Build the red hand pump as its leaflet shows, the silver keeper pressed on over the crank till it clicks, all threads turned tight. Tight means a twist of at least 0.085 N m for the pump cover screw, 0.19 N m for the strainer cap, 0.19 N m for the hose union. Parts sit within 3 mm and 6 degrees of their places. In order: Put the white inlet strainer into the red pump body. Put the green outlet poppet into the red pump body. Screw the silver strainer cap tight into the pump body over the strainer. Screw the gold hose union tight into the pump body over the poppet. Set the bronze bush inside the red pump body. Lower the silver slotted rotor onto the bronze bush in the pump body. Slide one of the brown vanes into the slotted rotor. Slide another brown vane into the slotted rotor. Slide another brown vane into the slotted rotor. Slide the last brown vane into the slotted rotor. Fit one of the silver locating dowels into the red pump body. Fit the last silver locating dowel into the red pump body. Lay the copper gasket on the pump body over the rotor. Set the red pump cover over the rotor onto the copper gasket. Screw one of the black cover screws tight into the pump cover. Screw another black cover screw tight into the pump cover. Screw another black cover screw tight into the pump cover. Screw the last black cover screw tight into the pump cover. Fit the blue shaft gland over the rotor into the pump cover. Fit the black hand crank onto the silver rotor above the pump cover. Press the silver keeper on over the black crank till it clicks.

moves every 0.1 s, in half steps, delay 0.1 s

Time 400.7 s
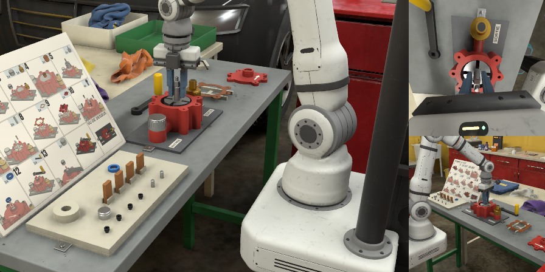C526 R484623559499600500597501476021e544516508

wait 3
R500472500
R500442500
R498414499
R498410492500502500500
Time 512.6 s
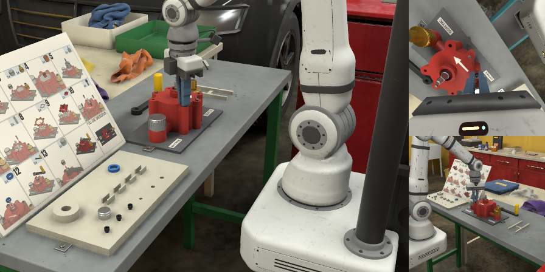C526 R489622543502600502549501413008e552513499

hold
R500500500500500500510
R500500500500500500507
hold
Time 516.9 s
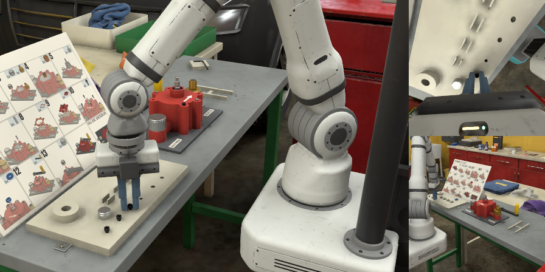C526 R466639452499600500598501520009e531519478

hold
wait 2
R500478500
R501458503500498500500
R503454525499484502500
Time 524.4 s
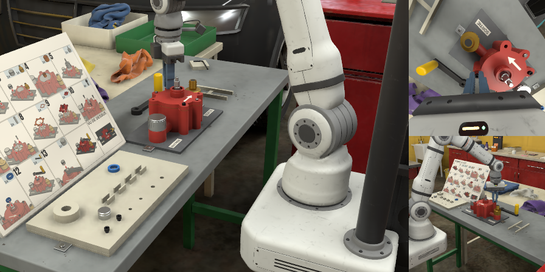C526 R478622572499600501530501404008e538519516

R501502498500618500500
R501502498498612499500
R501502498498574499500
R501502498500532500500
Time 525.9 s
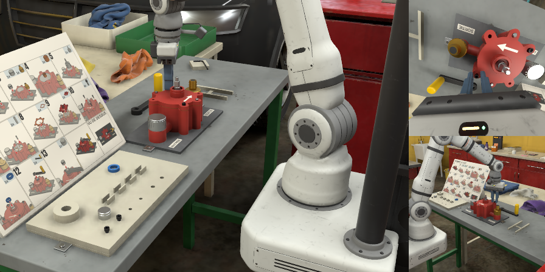C526 R478622571499600501507501400016e537519516

R500500500500380500500
R500498500500380500500
R500500500500380500500
R500498500500380500500
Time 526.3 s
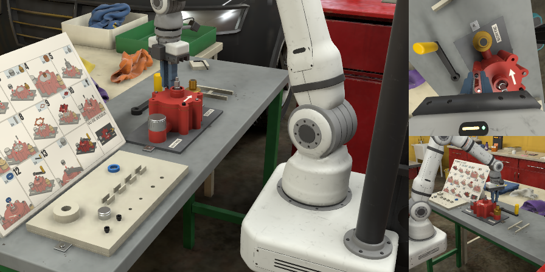C526 R478622571498600501579502439016e538519516

R500500500500380500500
R500498500500380500500
R500500500500380500500
R500500500500380500500
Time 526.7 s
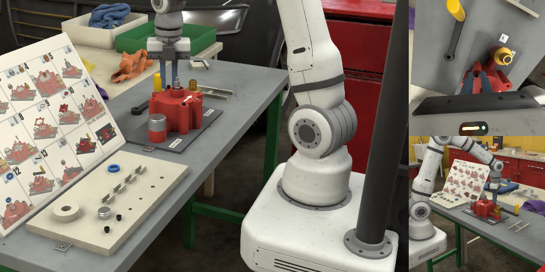C526 R478622571498600500598502517016e538519516

R500500500502380501500
R500498500502380501500
R501498498501380498500
R500498500501380498500
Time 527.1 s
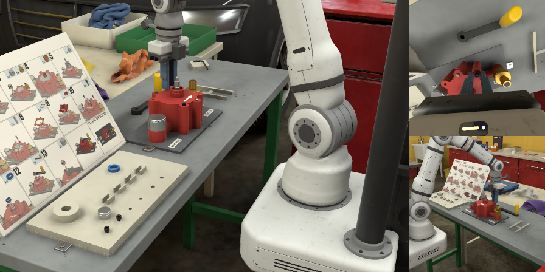C526 R478622571498600500553501585016e538519516

R500500500500380500500
R500500500500380500500
R501500498500380500500
R500498500500380500500
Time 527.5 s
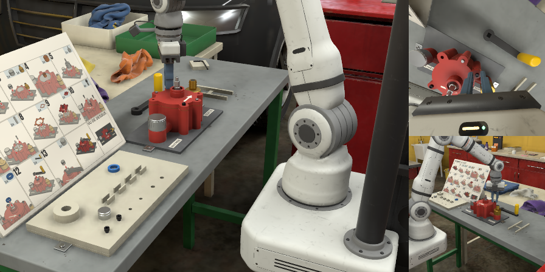C526 R478622571499600499473500596016e537519516

R502498501500380500500
R502498501502380501500
R501500498502380501500
R501500498500380500500
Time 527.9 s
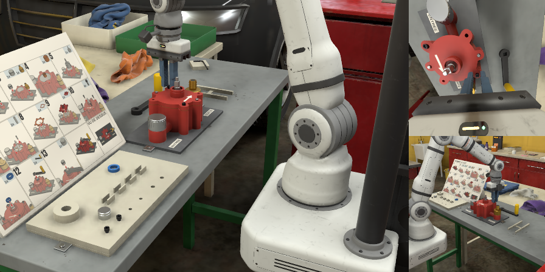C526 R478622571499600500410499544016e537519516

R500500500500380500500
R499498502500380500500
R500498500502386501500
R500498500500426500500
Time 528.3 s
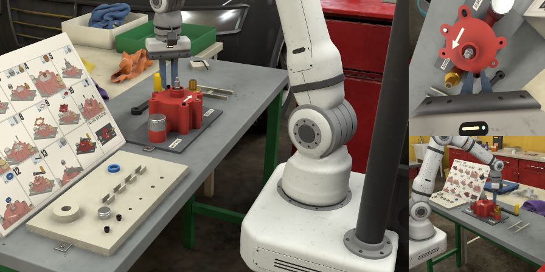C526 R478621571500600500407500463016e537519516

R500500500500470500500
hold
hold
R501500498500500500500
R500500500500500500484
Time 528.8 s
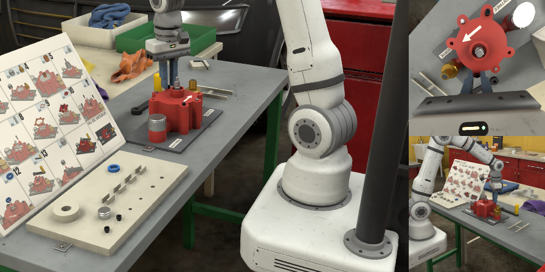C526 R478621571500600500418500443016e537519516

R500500500500502500500
R500498500500526500500
R500500500500570500500
R500500500500604500500
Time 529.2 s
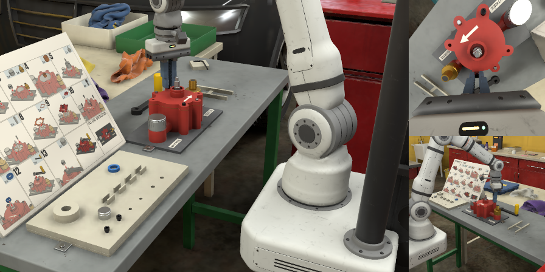C526 R478621571500600500412500453009e537519516

R502500501500618500500
R502500501500620500500
R502500501500620500500
R502500501500620500500
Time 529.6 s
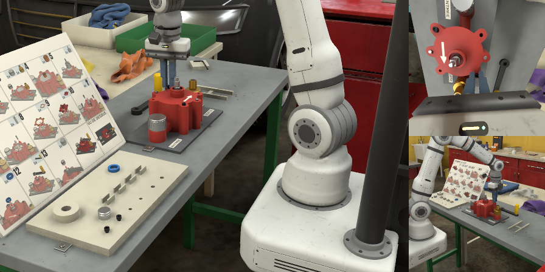C526 R477621571499600500405499532009e537519516

R503500499500620500500
R503500499498620499500
R503500499498620499500
R503500499498620499500
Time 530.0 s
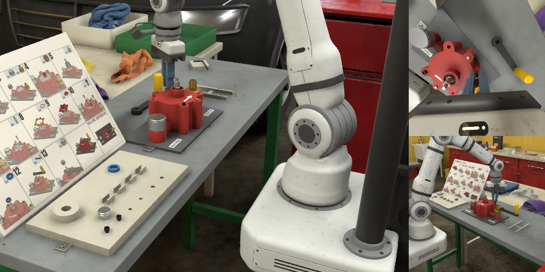C526 R477622572499600500460500592009e537519516

R503500499500620500500
R503500499500620500500
R503500499498620499500
R504500498498620499500
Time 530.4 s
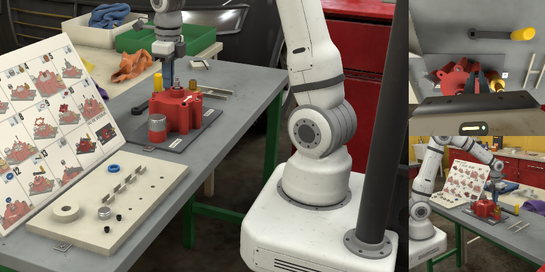C526 R477622572498600500541500591009e538519516

R504500498498620499500
R502500497500620500500
R502500497500620500500
R501500498497620501500
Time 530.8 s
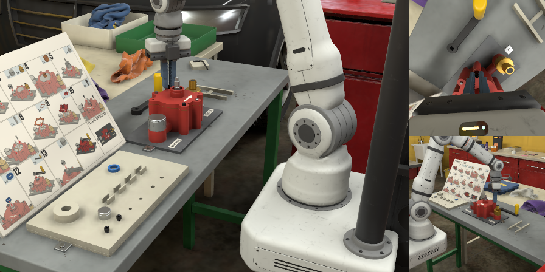C526 R477622572498600501595501530009e538519516

R501500498497620501500
R501500498499620502500
R501500498500620500500
R501500498500620500500
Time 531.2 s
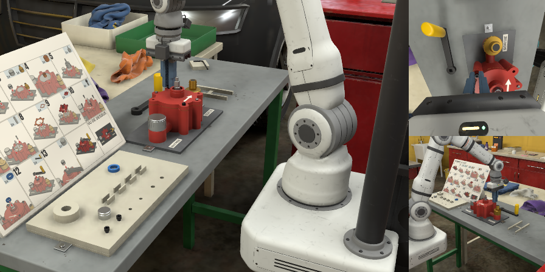C526 R478622572498600501586502449009e538519516

R499500497500620500500
R499500497500620500500
R498500499499620502500
R500500500499620502500
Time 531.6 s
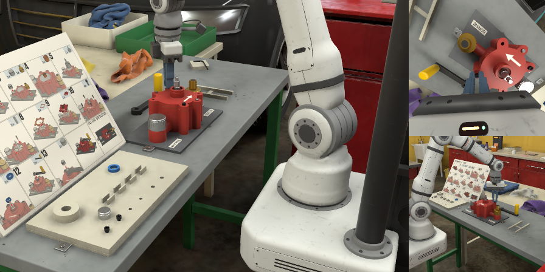C526 R478622572499600501520501402009e537519516

R500500500500620500500
R500500500500594500500
R500500500500550500500
hold
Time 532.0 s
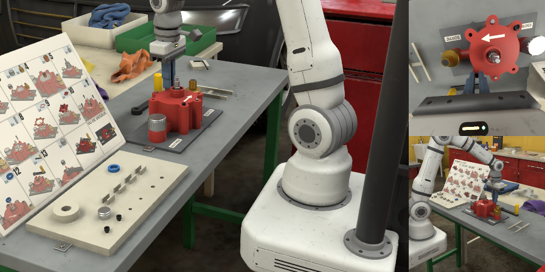C526 R478622571500600501451500413009e537519516

hold
hold
R499500502500454500510
R499500502500406500507
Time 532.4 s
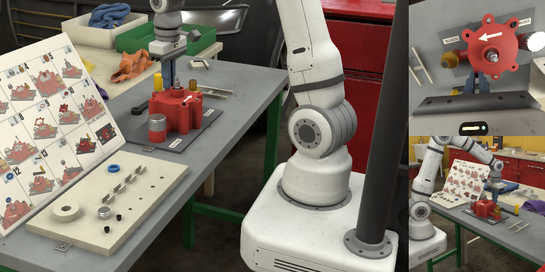C526 R478622571500600501450500413009e537519516

R500500500500382500500
R500500500500380500500
R500498500500380500500
R500500500500380500500
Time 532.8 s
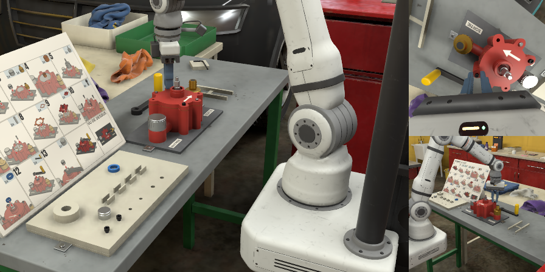C526 R478622572499600501528501404016e537519516

R500500500500380500500
R500500500500380500500
R500498500500380500500
R500500500500380500500
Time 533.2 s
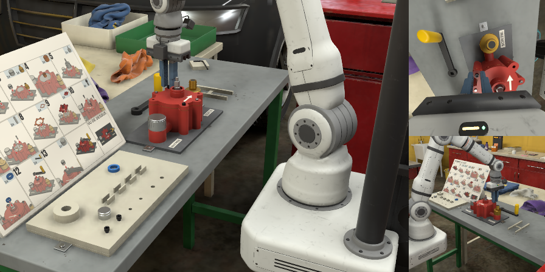C526 R478622572499600501590501456016e538519516

R500500500500380500500
R500500500500380500500
R500498500500380500500
R501498498500380500500
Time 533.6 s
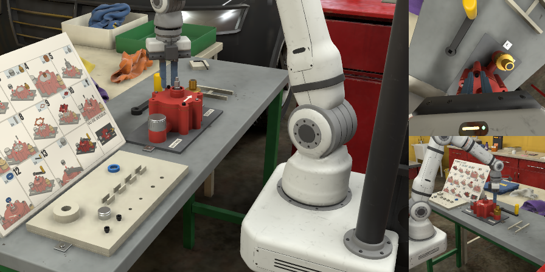C526 R478622572498600500593501538016e538519516

R501500498500380500500
R500500500500380500500
R500500500500380500500
R500500500500380500500
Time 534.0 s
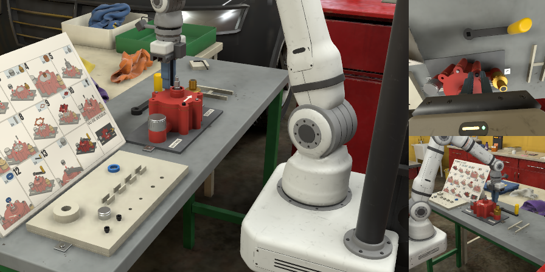C526 R478622572498600500534501594016e538519516

R501500498500380500500
R500500500502380501500
R500498500502380501500
R500498500500380500500
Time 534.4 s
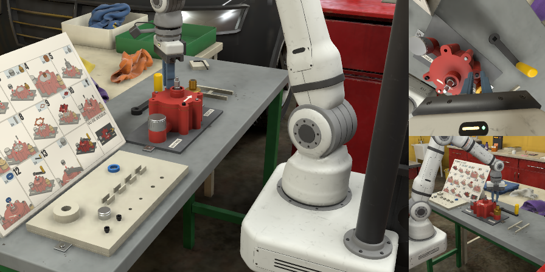C526 R478622572499600500453500588016e537519516

R500500500501380498500
R500500500500380500500
R500500500500380500500
R502498501500380500500
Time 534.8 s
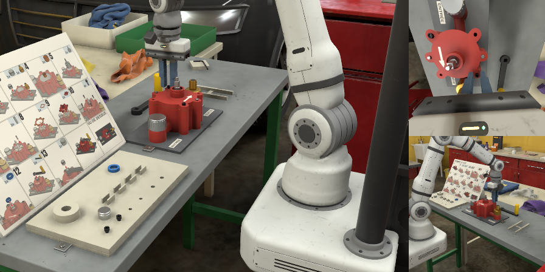C526 R478621571500600500403500524016e537519516

R500500500502380501500
R500500500502388501500
R500500500500426500500
R500500500500468500500
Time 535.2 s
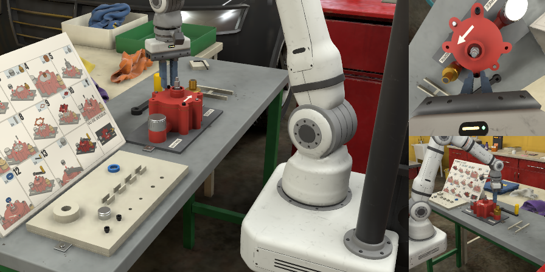C526 R478622572500600501415500448016e537519516

hold
hold
hold
R502500501500502500484
R502500501500510500500
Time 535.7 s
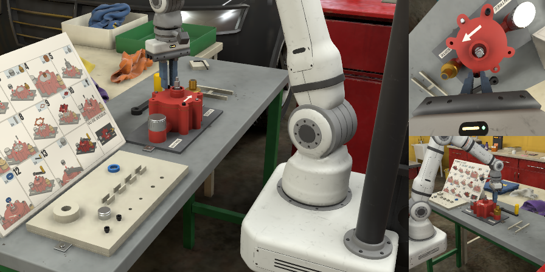C526 R478622572499600501418500443016e537519516

R500498500500548500500
R500500500500588500500
R500500500500614500500
R500500500500620500500
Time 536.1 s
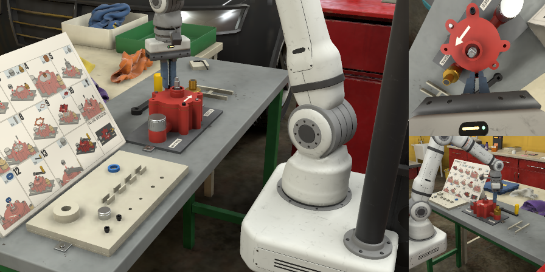C526 R478622572500600501405500470008e537519516

R500500500500620500500
R502500501499620502500
R502500501499620502500
R502500501500620500500
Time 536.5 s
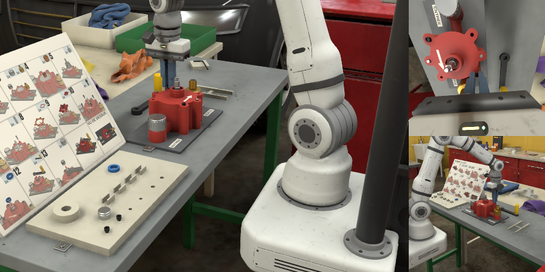C526 R478622572499600500414499551008e537519516

R502500501498620499500
R502500501498620499500
R502500501500620500500
R502500501501620498500
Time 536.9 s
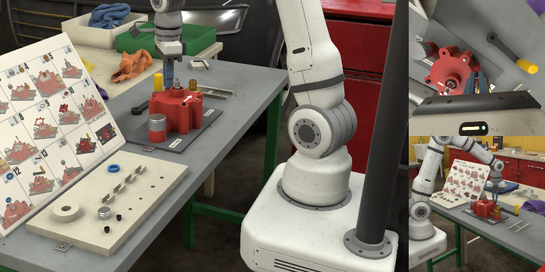C526 R477622572498600500480500598008e537519516

R502500501500620500500
R502500501498620499500
R502500501500620500500
R502500501500620500500
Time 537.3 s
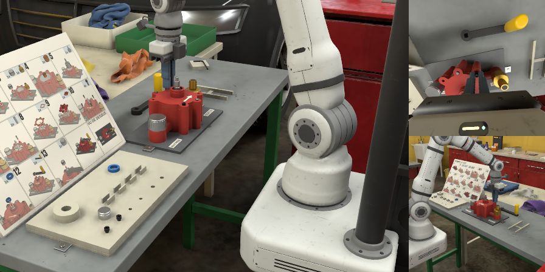C526 R477622572498600500559501580008e538519516

R500500500500620500500
R500500500500620500500
R500500500500620500500
R500500500499620502500
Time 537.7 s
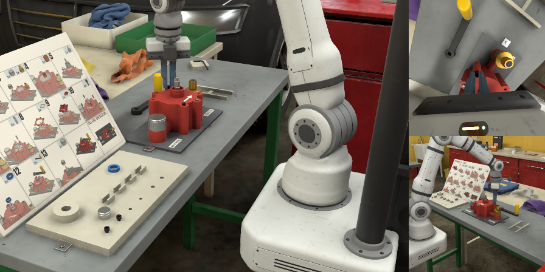C526 R478622572499600501600501510008e537519516

R500500500499620502500
R500500500500620500500
R500500500500620500500
R500500500500620500500
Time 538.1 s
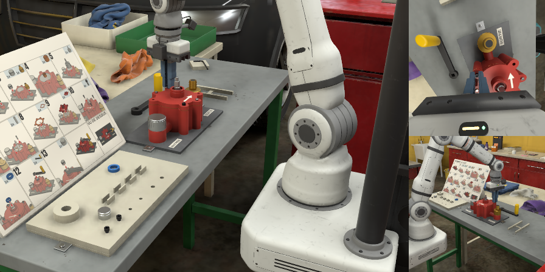C526 R478622572499600501574501433008e537519516

R500500500500620500500
R500500500500620500500
R500500500500620500500
R500500500500612500500
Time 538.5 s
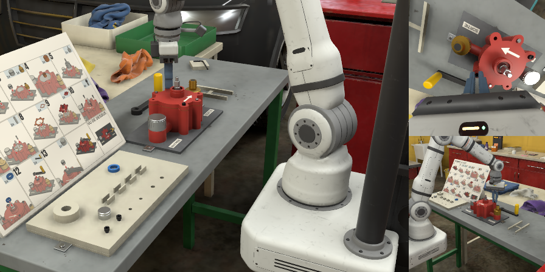C526 R478622572500600500500500400008e537519516

R502498501500574500500
hold
hold
hold
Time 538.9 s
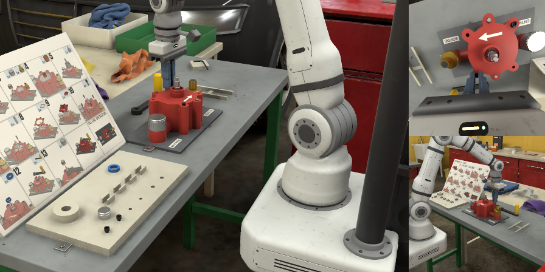C526 R478622572500600500448500414008e537519516

R502498501502454501510
R502498501502406501508
R502498501501380498500
R499500502501378498500
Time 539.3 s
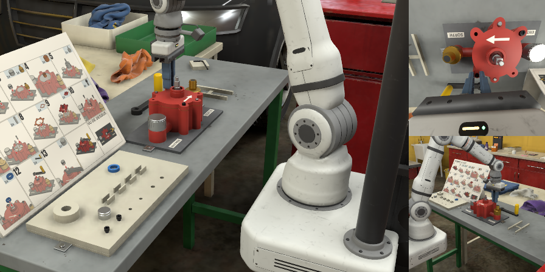C526 R478622572499600501476500403017e538519516

R497502501500380500500
R500500500500380500500
R501500498500380500500
R500500500500380500500
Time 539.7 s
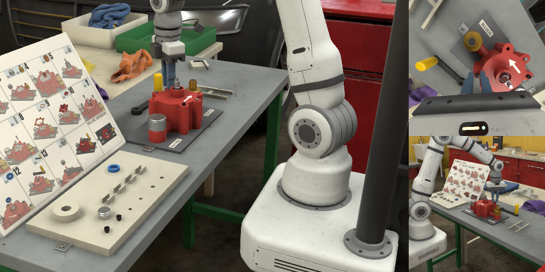C526 R478622572499600501556501417016e537519516

R500500500500380500500
R500498500500380500500
R500498500500380500500
R500500500500380500500
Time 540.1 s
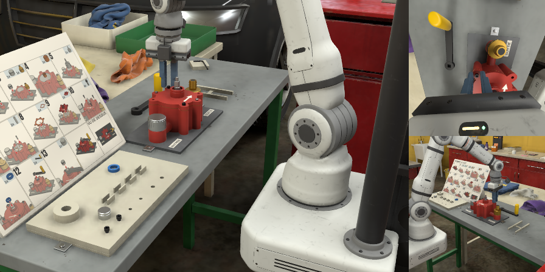C526 R478622572498600501599502486016e538519516

R500500500500380500500
R500500500500380500500
R500500500500380500500
R500500500501380498500
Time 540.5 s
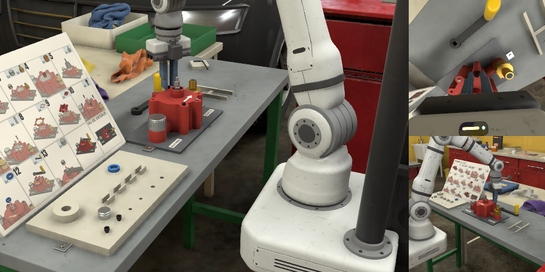C526 R478622572498600500577501564016e538519516

R500500500501380498500
R501498498500380500500
R501500498500380500500
R500500500500380500500
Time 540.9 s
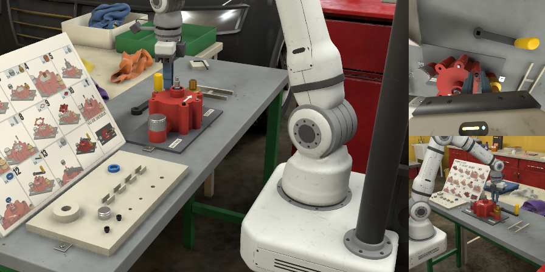C526 R478622572499600500504500600016e537519516

R500500500500380500500
R500500500500380500500
R502498501500380500500
R500498500500380500500
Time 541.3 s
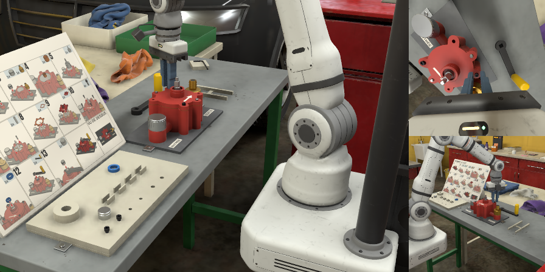C526 R478622572499600500428500570016e537519516

R500500500500380500500
R500500500500380500500
R500500500502380501500
R500500500500386500500
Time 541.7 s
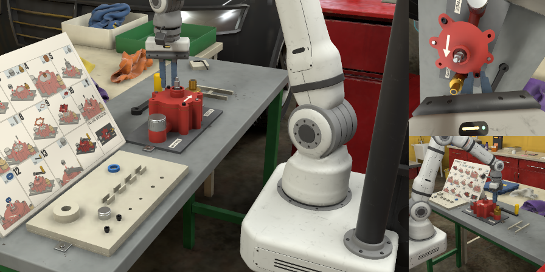C526 R478622572500600500400500493016e537519516

R501500498500426500500
R500500500500470500500
hold
hold
